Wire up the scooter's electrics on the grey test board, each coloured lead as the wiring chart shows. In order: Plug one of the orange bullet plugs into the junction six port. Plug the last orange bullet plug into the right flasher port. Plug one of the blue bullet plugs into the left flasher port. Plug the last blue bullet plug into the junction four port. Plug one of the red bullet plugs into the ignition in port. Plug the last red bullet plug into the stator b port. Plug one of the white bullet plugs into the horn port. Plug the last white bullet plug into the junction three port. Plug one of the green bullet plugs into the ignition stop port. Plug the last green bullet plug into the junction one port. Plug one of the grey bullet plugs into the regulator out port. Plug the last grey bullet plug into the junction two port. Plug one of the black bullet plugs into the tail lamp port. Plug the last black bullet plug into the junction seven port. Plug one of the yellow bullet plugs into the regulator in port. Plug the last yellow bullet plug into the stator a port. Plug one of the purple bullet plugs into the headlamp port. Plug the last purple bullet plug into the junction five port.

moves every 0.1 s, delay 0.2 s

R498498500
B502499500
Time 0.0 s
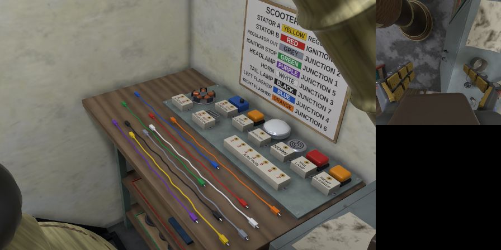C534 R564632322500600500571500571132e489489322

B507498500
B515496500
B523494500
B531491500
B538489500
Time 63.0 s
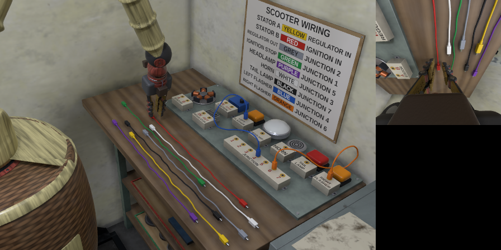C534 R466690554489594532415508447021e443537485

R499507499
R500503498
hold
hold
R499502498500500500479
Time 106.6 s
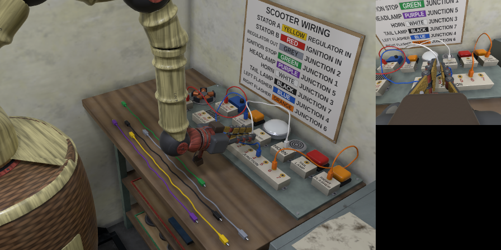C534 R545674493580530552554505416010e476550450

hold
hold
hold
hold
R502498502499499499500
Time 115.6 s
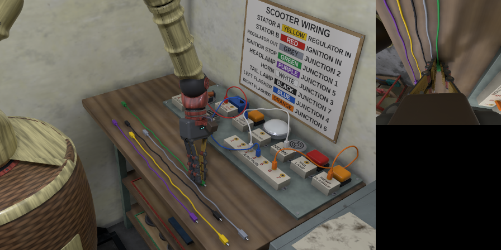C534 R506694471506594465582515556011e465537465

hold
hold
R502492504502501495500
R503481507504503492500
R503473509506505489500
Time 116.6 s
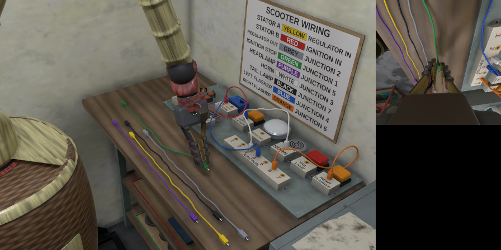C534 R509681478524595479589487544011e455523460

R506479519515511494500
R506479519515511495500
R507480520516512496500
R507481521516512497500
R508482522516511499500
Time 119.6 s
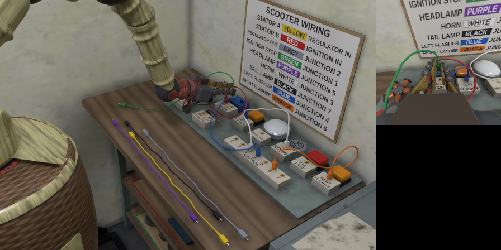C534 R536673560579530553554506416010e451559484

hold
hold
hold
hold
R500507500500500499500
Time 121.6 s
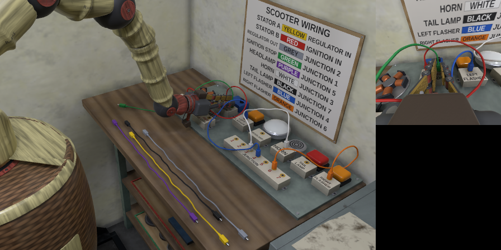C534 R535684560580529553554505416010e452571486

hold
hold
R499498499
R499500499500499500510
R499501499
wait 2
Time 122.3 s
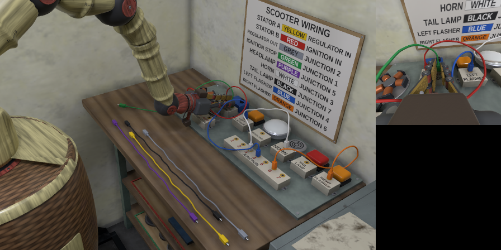C534 R536684560580529553554504416010e452570485

hold
hold
R498498497
R489488492498500503500
R480477488497500506500
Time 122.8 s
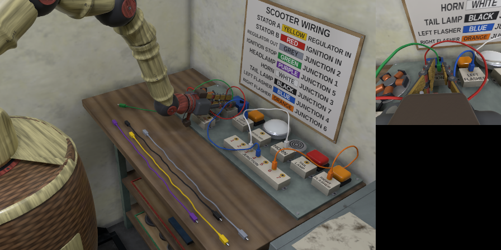C534 R535684560580529553554505416021e452570485

R478468490498502510500
R481470492499505515500
R483470497499507518500
R482470498500508519500
R479470498501507519500
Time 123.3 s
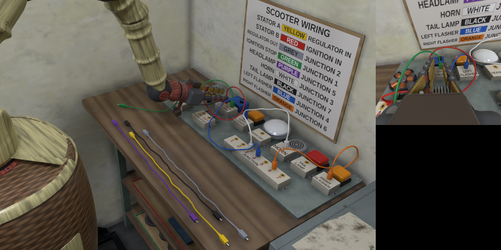C534 R526673556575544549550511414021e446546483

R477470498501506519500
R475471499502505520500
R474474501503504520500
R473479501504503520500
R472482502504502520500
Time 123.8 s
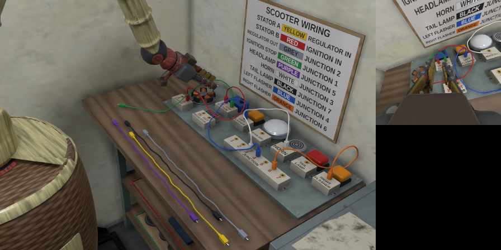C534 R514659556562566543534527410021e440524478

R470487502504502520500
R469491503504502520500
R469495504504502520500
R469497505504501520500
R468502505503502520500
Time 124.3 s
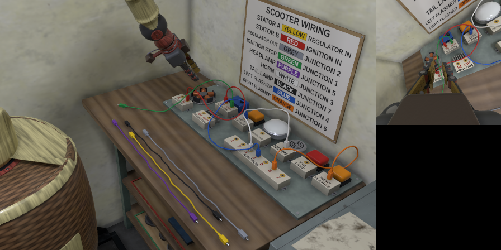C534 R499653558538580546518543411021e436516471

R467505506503502520500
R467509508501503520500
R467511508500503520500
R467515508498503520500
R467518508497503520500
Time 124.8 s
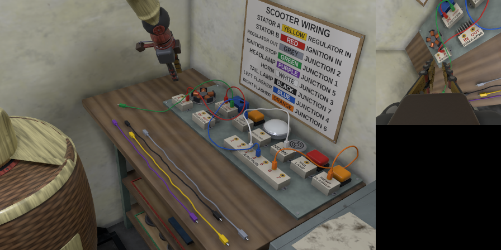C534 R483656562512587548498549413021e435521469

R467520510495503519500
R466523510493503518500
R465526510491503517500
R464529510489503515500
R465532511486502512500
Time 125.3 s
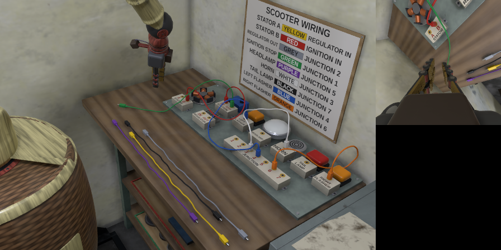C534 R466667568485591540478536409021e438530480

R466532511485500509500
R473527508488499505500
R481518504493499502500
R491508501497499500500
hold
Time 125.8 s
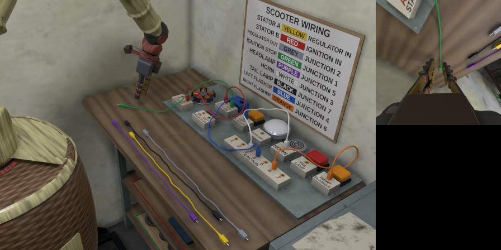C534 R449683573470594518473510404021e436545493

R500498498
hold
hold
hold
R482508503500503501500
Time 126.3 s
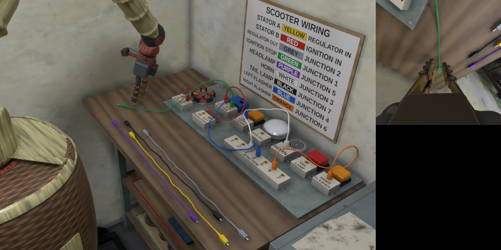C534 R448685574470594516474508404021e435546494

R467517507500506501500
R468521506500505500500
R482516505
R494512501
R500508499
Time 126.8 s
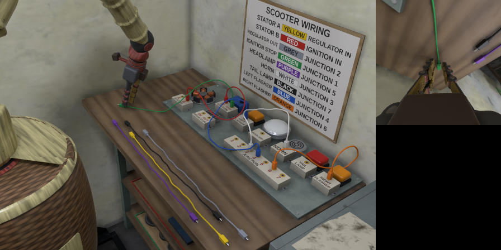C534 R437692577471594518468508406021e430551497

R501503499
hold
hold
R500501498500500500479
hold
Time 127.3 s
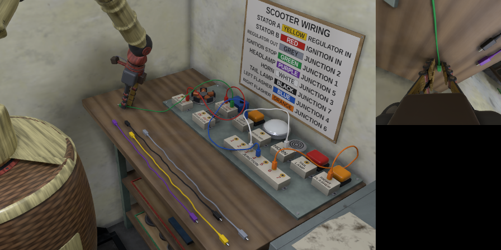C534 R437694577471594518468509406020e430553498

R500502497
hold
hold
hold
hold
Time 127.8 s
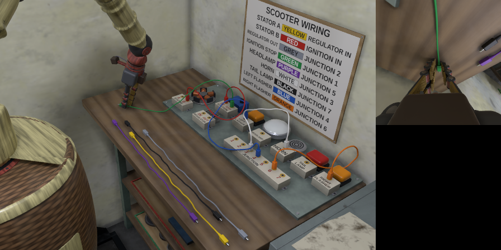C534 R437694578471594519468509406012e430553498

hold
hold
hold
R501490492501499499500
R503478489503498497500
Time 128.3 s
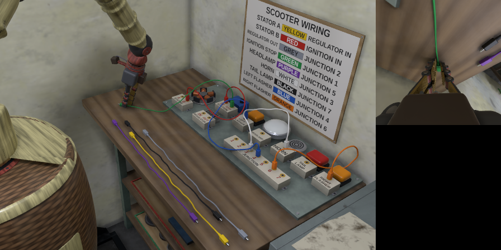C534 R437694578471594519468509406010e430553498

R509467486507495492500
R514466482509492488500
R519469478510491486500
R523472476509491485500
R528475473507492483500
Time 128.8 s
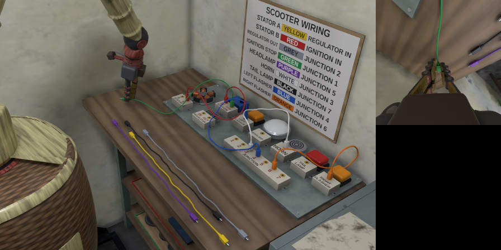C534 R443681570483594529480526405011e428535488

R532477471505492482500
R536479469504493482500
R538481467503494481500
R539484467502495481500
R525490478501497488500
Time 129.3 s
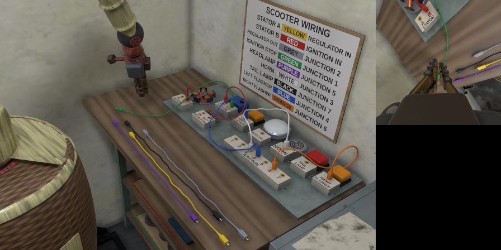C534 R460670556508592538503538408000e427522474

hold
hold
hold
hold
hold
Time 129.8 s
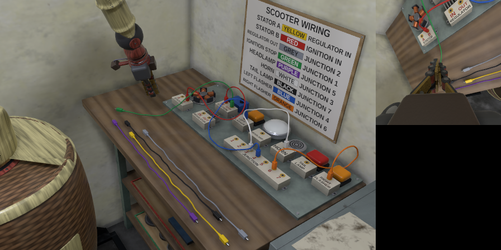C534 R466668551517590539509538408000e427520471

R499495498501504503521
R498493499501507507500
R494493501500511510500
R489495503500513513500
R483498505499513514500
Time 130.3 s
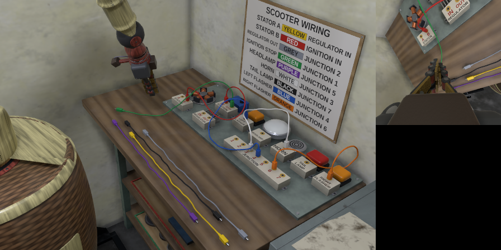C534 R465666551513591538497539408002e427518471

R480501506498513515500
R476505506497513515500
R474510508497512515500
R474515508496512515500
R475519509496512515500
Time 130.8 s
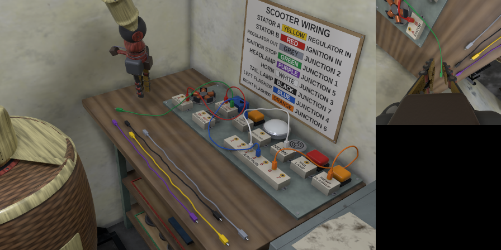C534 R454669555497594533467530411021e428519477

R478523509495512515500
R482526507495512514500
R488524505496509511500
R493518503497506507500
R497509501
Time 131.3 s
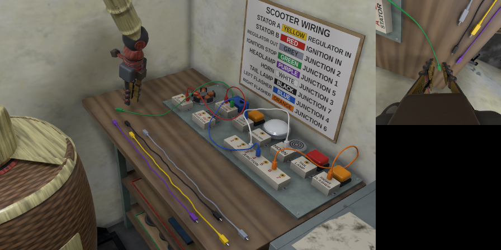C534 R444682560480594526444511418021e431531486

R499501499500501501500
hold
hold
hold
R500499499
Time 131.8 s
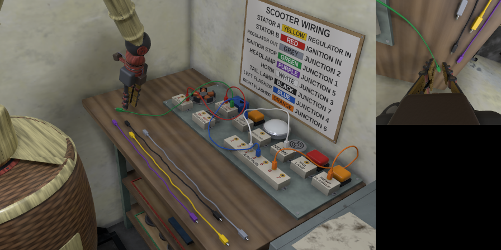C534 R443684560478594526441508419021e432533488

hold
R500498498
hold
hold
R500499498
hold
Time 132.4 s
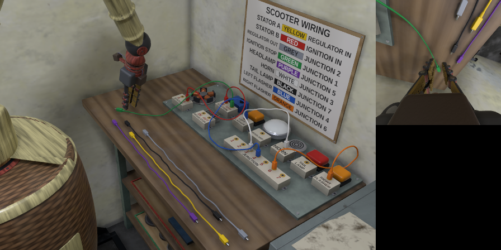C534 R443684560478594526441508419021e432533487

R497501502500497500500
R491506509500490500500
R487510514500485500500
R485512516500484500500
R487512514501488500500
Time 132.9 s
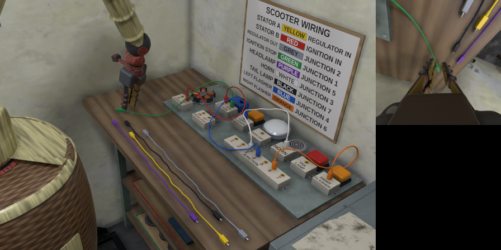C534 R440687563475594522451508413021e431538491

R489513509501494500500
R492512503
R496509500
R500505499
hold
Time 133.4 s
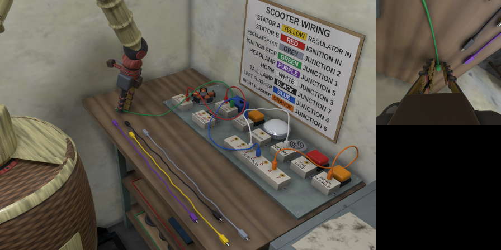C534 R435694568473594520462508408021e429546495

R500502498
hold
R500502497500500501479
R500502497
hold
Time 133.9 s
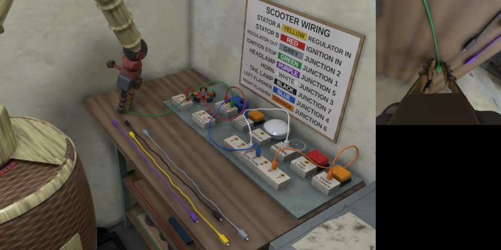C534 R435694569473594521462509408020e429546495

hold
hold
hold
hold
hold
